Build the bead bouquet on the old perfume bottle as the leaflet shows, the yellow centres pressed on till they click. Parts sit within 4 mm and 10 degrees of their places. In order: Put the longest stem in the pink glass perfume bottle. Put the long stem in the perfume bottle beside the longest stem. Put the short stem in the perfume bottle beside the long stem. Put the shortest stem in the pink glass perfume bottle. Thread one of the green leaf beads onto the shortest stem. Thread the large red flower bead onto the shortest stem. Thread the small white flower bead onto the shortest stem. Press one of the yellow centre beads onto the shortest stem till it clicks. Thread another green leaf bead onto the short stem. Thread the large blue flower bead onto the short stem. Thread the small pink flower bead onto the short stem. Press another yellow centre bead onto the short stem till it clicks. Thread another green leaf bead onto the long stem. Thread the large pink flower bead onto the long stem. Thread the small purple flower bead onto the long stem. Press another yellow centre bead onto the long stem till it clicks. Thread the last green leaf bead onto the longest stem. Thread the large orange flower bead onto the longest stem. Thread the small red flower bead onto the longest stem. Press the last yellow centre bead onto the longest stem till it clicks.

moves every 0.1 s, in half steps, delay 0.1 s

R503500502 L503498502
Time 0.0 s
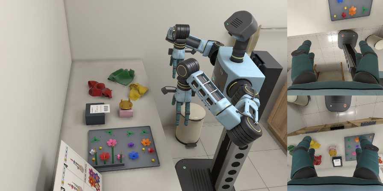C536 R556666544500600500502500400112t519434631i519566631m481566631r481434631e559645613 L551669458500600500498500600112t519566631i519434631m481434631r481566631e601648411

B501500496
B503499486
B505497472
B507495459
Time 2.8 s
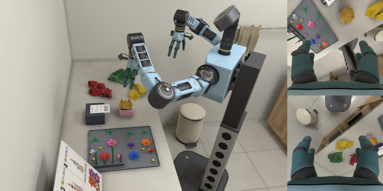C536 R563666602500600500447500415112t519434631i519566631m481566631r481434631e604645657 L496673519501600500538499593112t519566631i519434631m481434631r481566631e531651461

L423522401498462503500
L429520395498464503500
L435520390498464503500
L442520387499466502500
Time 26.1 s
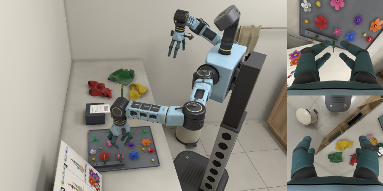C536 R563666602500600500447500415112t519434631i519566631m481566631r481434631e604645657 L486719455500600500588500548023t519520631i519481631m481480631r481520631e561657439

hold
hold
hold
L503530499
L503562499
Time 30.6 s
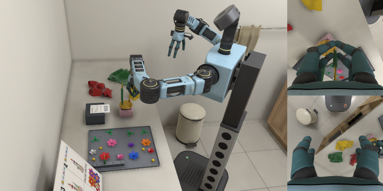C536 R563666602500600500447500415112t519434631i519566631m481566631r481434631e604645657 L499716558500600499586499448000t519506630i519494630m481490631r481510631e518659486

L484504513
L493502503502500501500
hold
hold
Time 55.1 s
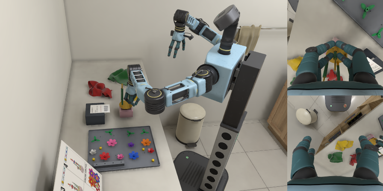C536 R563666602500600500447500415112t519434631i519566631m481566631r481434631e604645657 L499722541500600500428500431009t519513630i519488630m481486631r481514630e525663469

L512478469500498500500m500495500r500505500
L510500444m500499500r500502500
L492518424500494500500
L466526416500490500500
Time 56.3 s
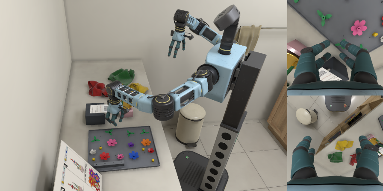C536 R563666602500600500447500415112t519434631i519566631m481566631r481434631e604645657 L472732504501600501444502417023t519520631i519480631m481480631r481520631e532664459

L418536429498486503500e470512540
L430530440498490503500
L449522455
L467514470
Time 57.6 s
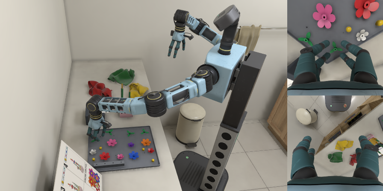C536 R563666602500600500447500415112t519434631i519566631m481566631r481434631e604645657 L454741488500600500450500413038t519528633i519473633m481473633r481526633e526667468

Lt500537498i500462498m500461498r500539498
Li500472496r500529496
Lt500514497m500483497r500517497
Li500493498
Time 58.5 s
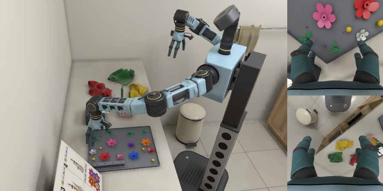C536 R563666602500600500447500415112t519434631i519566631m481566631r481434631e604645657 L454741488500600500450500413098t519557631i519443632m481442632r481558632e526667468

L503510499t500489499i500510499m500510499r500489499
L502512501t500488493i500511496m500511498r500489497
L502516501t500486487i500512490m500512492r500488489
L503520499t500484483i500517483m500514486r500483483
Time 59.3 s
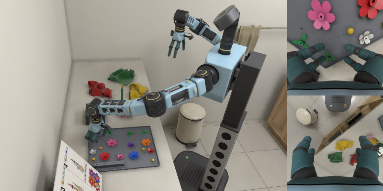C536 R563666602500600500447500415112t519434631i519566631m481566631r481434631e604645657 L454747488500600500451500413037t519526611i519472612m481472613r481528612e525670471

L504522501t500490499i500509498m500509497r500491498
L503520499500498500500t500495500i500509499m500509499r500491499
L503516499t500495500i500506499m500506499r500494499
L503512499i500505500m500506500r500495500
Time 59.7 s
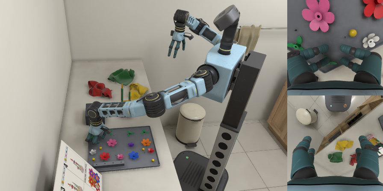C536 R563666602500600500447500415112t519434631i519566631m481566631r481434631e604645657 L454752488501600500451500413018t519516609i519482609m481481610r481518609e524672472

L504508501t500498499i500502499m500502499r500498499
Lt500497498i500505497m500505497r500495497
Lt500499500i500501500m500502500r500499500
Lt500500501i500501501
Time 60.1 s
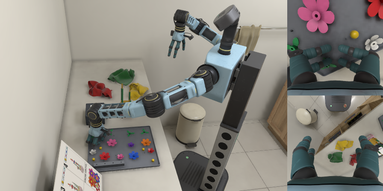C536 R563666602500600500447500415112t519434631i519566631m481566631r481434631e604645657 L454753488501600500451500413010t519513608i519487608m481486608r481513608e524672473

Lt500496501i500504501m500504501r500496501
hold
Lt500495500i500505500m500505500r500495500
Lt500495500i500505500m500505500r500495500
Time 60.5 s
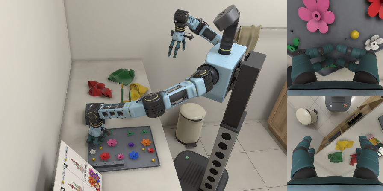C536 R563666602500600500447500415112t519434631i519566631m481566631r481434631e604645657 L454753488500600500451500413002t519508609i519490609m481490609r481510609e524672473

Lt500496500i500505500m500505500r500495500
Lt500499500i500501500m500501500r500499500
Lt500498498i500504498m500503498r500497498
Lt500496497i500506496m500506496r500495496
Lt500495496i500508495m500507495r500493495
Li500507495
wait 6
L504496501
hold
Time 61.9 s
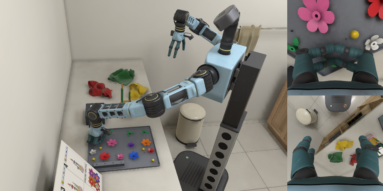C536 R563666602500600500447500415112t519434631i519566631m481566631r481434631e604645657 L454753488500600500451500413000t519505609i519494609m481494608r481506608e524672472

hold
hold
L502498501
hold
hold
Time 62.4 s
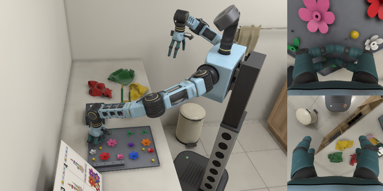C536 R563666602500600500447500415112t519434631i519566631m481566631r481434631e604645657 L454753488500600500451500413000t519505609i519494609m481494608r481506608e524672473

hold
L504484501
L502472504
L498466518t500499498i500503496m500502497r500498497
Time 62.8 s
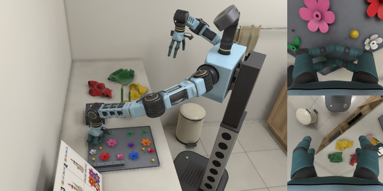C536 R563666602500600500447500415112t519434631i519566631m481566631r481434631e604645657 L454751488500600500451500413000t519505609i519494609m481494608r481506608e525671472

L491468535t500504500i500497499m500497500r500503500
L489476541t500508501i500493501m500493501r500507501
L491484535t500507501i500493501m500493501r500507501
L495490521
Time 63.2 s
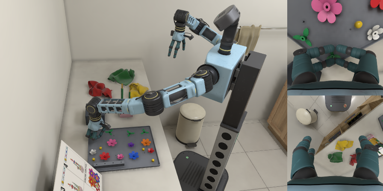C536 R563666602500600500447500415112t519434631i519566631m481566631r481434631e604645657 L451747494501600500451500413007t519512609i519489609m481489609r481511609e523670475

hold
hold
hold
hold
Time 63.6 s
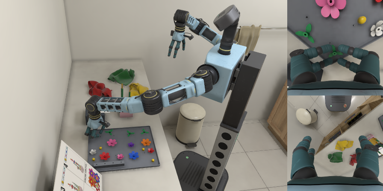C536 R563666602500600500447500415112t519434631i519566631m481566631r481434631e604645657 L451746495500600500451500413011t519514609i519486609m481487609r481513609e523670476

L503516499
L503532499
L503538499
L503528499501498503500
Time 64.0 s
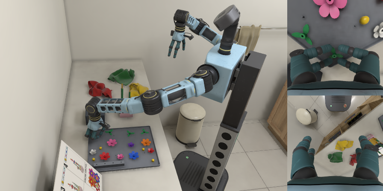C536 R563666602500600500447500415112t519434631i519566631m481566631r481434631e604645657 L451751495501600500451501413011t519514609i519486609m481486609r481514609e522672478

L504516501
hold
L503500502500500500500
Lt500495500i500504501m500505500r500495500
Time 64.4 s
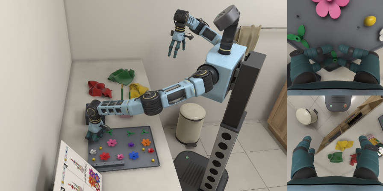C536 R564666602500600500447500415112t519434631i519566631m481566631r481434631e604645657 L451753494500600500452500412010t519514609i519487609m481487609r481514609e522673478

hold
Lt500495500i500505501m500505500r500499500
Lt500495500i500505500m500499500r500501500
Lt500495500i500505500
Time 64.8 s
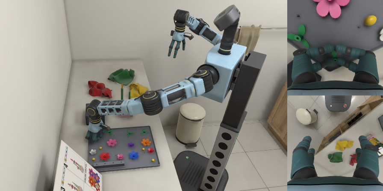C536 R564666602500600500447500415112t519434631i519566631m481566631r481434631e604645657 L451753495500600501452501412000t519507609i519492609m481489610r481513610e522673478

Lt500499499i500501498m500503498r500496498
L503498499t500499497i500503496m500506496r500494496
Lt500498496i500505494m500509495r500491495
hold
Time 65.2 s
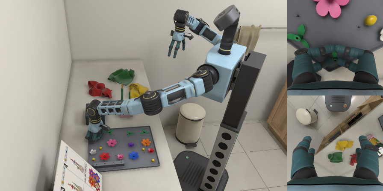C536 R563666602500600500447500415112t519434631i519566631m481566631r481434631e604645657 L451753495500600501452500412000t519506608i519494608m481490608r481511608e522673478

Lt500500499i500502499m500504498r500496498
hold
L504498501
L504486501t500499500
L509468504
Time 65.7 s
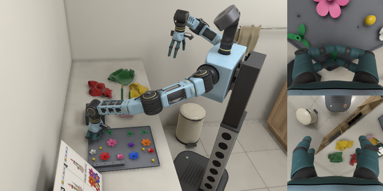C536 R563666602500600500447500415112t519434631i519566631m481566631r481434631e604645657 L451753495500600500452500412000t519507607i519494608m481491608r481509608e522673477

L525446517
L546428529500502500500t500498499i500503498m500504498r500496498
L567420544500504500500t500497498m500505497r500495497
L584416555500506500500i500504497
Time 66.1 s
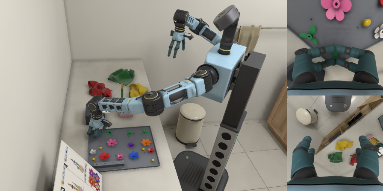C536 R563666602500600500447500415112t519434631i519566631m481566631r481434631e604645657 L456743498499600500451500413000t519506608i519494608m481492608r481509608e526667468

L592418561501508498500t500497498i500505497m500506496r500494496
L595420563499508497500
L596422566501508496500
L594424567501508496500
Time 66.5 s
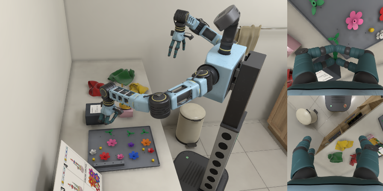C536 R563666602500600500447500415112t519434631i519566631m481566631r481434631e604645657 L471729509499600500447499415000t519506608i519494607m481492608r481509608e531662460

L596428569501508498500i500504497
L595432573501508498500
L591438582499508497500
L583450591501508496500e471492531
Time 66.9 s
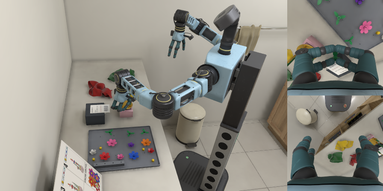C536 R563666602500600500447500415112t519434631i519566631m481566631r481434631e604645657 L488716521498600500443499418000t519506608i519494608m481492608r481509608e532660459

L563470595
L544490588499504497500
L526502569
L515506545501502498500
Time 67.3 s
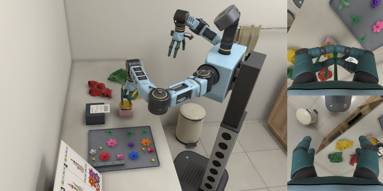C536 R563666602500600500447500415112t519434631i519566631m481566631r481434631e604645657 L498712537499600500441499419000t519506608i519494608m481492608r481509608e526660467

L509504523
hold
hold
hold
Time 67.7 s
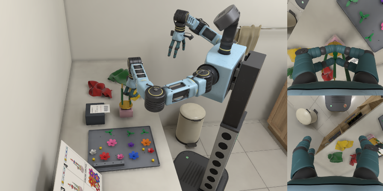C536 R563666602500600500447500415112t519434631i519566631m481566631r481434631e604645657 L499712542500600500440500420000t519506608i519494608m481492608r481509608e525661469

hold
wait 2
L503500502500490500500
L504504505500474500500
L503506509500464500500
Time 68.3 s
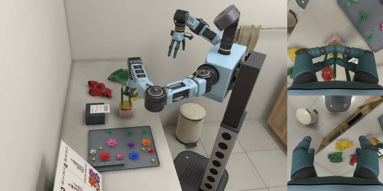C536 R563666602500600500447500415112t519434631i519566631m481566631r481434631e604645657 L499713542500600500443500418000t519506608i519494608m481492608r481509608e525661470

L503506509500458500500
L504508508500468500500
L504510505
L503510502
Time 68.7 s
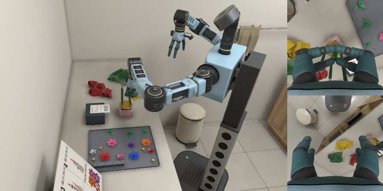C536 R563666602500600500447500415112t519434631i519566631m481566631r481434631e604645657 L499714543500600500463501407000t519506608i519494608m481492608r481509608e524662471

L503506499
hold
hold
hold
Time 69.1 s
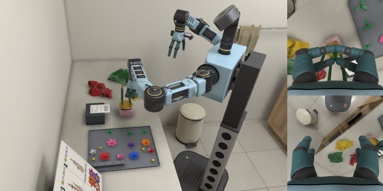C536 R563666602500600500447500415112t519434631i519566631m481566631r481434631e604645657 L499716543500600500463501407000t519506608i519494608m481492608r481509608e524662471

L502500501
L502504501
L503510499
L504512501
L504512501
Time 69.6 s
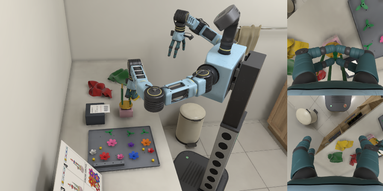C536 R563666602500600500447500415112t519434631i519566631m481566631r481434631e604645657 L499717543500600500463500407000t519506608i519494608m481492608r481509608e524662471

L503512499
L503512499
L503512499
L502512501
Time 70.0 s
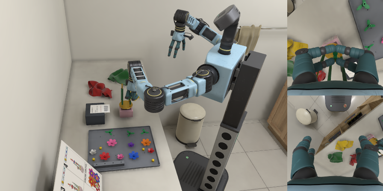C536 R563666602500600500447500415112t519434631i519566631m481566631r481434631e604645657 L500719543500600500463501407000t519506608i519494608m481492608r481509608e524663470

L502512501
L502514501
L503514499
L504514501
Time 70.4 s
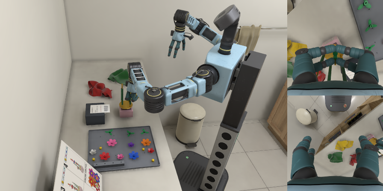C536 R563666602500600500447500415112t519434631i519566631m481566631r481434631e604645657 L499722543500600500463501407000t519506608i519494608m481492608r481509608e524664471

L504510501
L503506499
hold
hold
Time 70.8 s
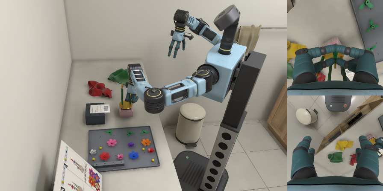C536 R564666602500600500447500415112t519434631i519566631m481566631r481434631e604645657 L500723543500600500463501407000t519506608i519494608m481492608r481509608e524664471

hold
hold
L502500501t500498499m500505497r500495497
L502496501t500501500i500499499m500501498r500498498
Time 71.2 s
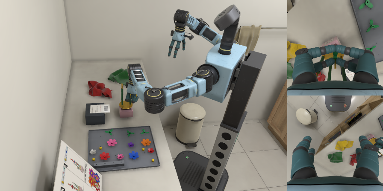C536 R564666602500600500447500415112t519434631i519566631m481566631r481434631e604645657 L500723543500600501463501407000t519506608i519494608m481492608r481509608e524664471

L502486501t500506501i500494501m500497500r500502500
L503474499t500507501i500493501m500495501r500504501
L503460499m500495501r500505501
L503452495r500503501
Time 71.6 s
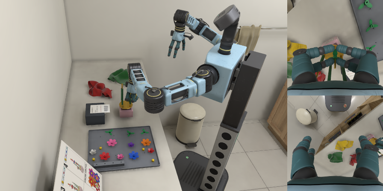C536 R563666602500600500447500415112t519434631i519566631m481566631r481434631e604645657 L499721543500600500463501407007t519512609i519489608m481489608r481512608e524663470

L498456479499498502500
L492470455499494502500
L482488427500484500500
L475506405500474500500
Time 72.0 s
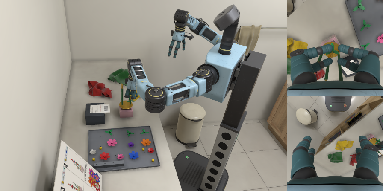C536 R563666602500600500447500415112t519434631i519566631m481566631r481434631e604645657 L498714538500600500465500406010t519513609i519487609m481486609r481513609e527661465

L471524395500464500500
L466536394498458499500
L464542397498456499500
L463546402498456499500
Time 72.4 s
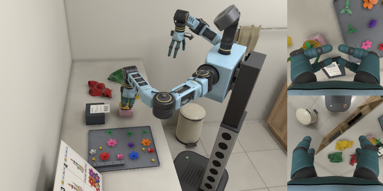C536 R564666601500600500447500415112t519434631i519566631m481566631r481434631e604645657 L492719520500600501487501401010t519513609i519487609m481486609r481513609e536660455

L463546402499456502500
L464546400499456502500
L464546400499456502500
L464548400499456502500
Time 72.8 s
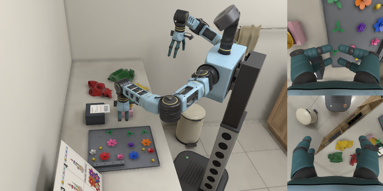C536 R563666602500600500447500415112t519434631i519566631m481566631r481434631e604645657 L485727502501600501515501401010t519513609i519487609m481486609r481513609e541659450

L463548402499454502500
L465548403499454502500
L465548403499456502500
L465546403499458502500
